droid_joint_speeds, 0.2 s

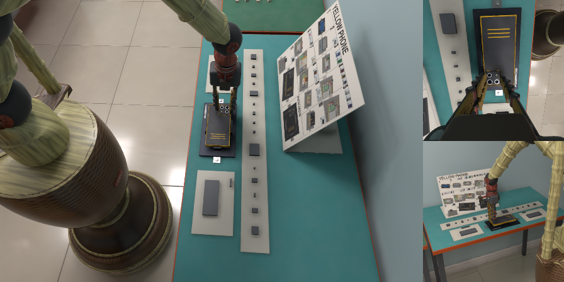R joints -31 24 28 93 -1 37 115, 514 292 55, -1 -2 -100, -99 -13 1, 36. Torso joints 181. Base. Camera 612 -294 835, -13 49 -86, 98 19 -3

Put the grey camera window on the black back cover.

[0.00, 0.00, 0.00, 0.00, 0.00, 0.00, 0.00, 0.63, 0.000, 0.000, 0.000, 0.00]
